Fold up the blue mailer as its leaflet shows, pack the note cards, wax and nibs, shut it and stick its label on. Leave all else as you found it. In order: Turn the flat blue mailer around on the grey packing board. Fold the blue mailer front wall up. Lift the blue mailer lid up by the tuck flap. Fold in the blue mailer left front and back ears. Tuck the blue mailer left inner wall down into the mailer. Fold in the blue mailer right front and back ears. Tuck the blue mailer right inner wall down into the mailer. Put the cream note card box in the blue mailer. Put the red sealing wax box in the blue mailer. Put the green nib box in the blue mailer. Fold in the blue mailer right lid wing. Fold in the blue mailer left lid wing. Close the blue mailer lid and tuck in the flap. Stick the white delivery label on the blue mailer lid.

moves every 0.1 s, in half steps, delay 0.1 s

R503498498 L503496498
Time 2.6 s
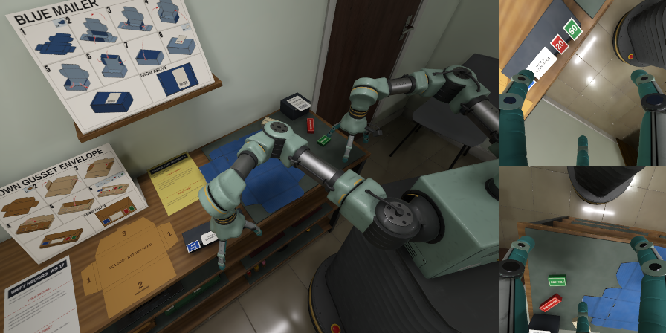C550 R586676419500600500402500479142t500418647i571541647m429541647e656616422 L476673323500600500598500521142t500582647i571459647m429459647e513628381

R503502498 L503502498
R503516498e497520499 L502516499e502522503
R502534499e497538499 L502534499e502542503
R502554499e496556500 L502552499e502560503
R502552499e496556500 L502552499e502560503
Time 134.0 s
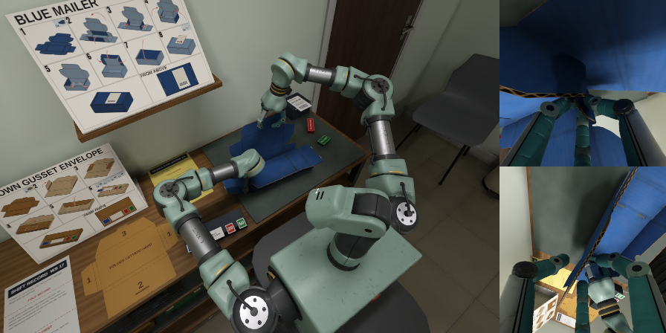C550 R507656434473596504532513406045t500469647i526515647m474515647e589613410 L484703414487583555408510463000t500509644i504497646m495497645e436644341

hold
R502498492506496501500t500505500i496498500m504498500
R504500488509494504500t500506499m505498500
R504498488509494504500t500506500i496498500m505498500
R503498493507496503500t500506500i496498500m505498500
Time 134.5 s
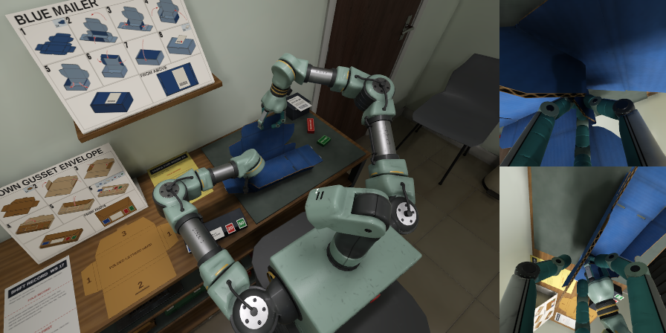C550 R507657433472596506533516407038t500473647i524514647m477513647e590613410 L484703414487583555408510463000t500509644i504497646m495497645e436644341

Rt500505500i496498500m504497500
R497498499t500506500i496498500m504497500
Rt500505500i496498500m504497500
Rt500505500i496497500m505497500
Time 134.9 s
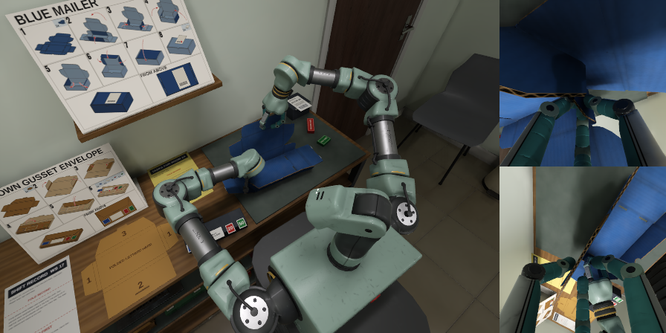C550 R508657433471595508535519408026t500480647i520511647m482510647e592614410 L484703414487583555408510463000t500509644i504497646m495497645e436644341

R499498498t500506500i496497500m505498500
R497498499t500506500i495497500m505497500
Rt500506500i495498500m505497500
R497498499t500506500i495498500m505497500
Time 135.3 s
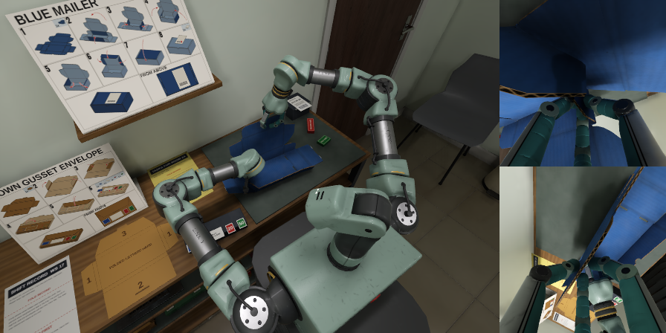C550 R508656433471595508535519408014t500487647i515508647m487508647e592614410 L484703414487583555408510463000t500509644i504497646m495497645e436644341

R500498500t500501500i495497500m505497500
R500498500t500500499i495497500m506496499
Ri499499500m506495499
R496498505t500516492i487492491m514491490
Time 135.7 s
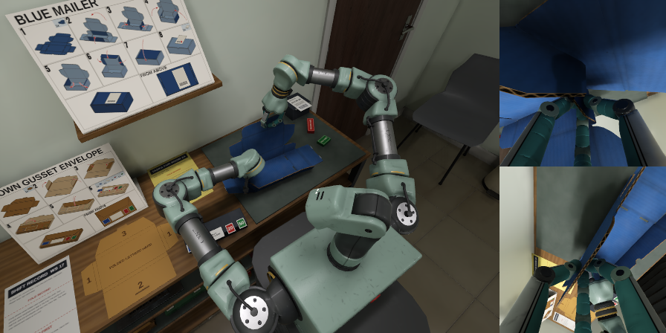C550 R507656434471595508535519408006t500489648i509506647m491506648e591613410 L484703414487583555408510463000t500509644i504497646m495497645e436644341

R487500527493500497500t500527484i474484477m527483476
R475502554488500496500t500534476i466480465m534478462
R467508571485500495500i467479467m533478464
R466512574487502494500t500531477i468479467
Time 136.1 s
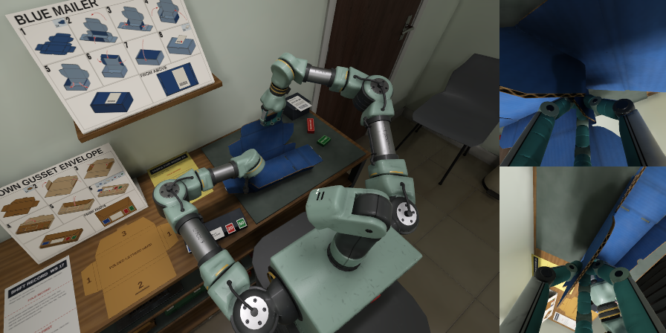C550 R506657437472596505535515408000t500492646i506506645m496506646e587614411 L484703414487583555408510463000t500509644i504497646m495497645e436644341

R469518567490502495500
R476520558492502495500
R484514539
hold
